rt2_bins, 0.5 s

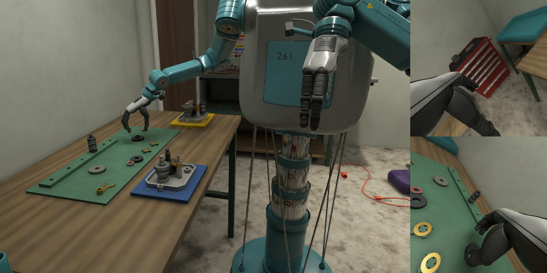R 109 -624 74, 0 -1 -100, 59 -80 1, 51, tips 15 14 124, 23 80 125, 6 80 125. L 468 66 316, 0 0 -100, -100 0 0, 96, tips 15 12 123, 21 -106 124, 4 -106 125. Base. Camera 1014 95 471, -85 -38 -37, -40 91 -2

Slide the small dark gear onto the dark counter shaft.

0 106 108 124 129 128 134 119 128 128 128 128 128 128 128 128 128 128 128 128 128 128 128 0 128 128 128 128 128 128 128 128 128 128 128 128
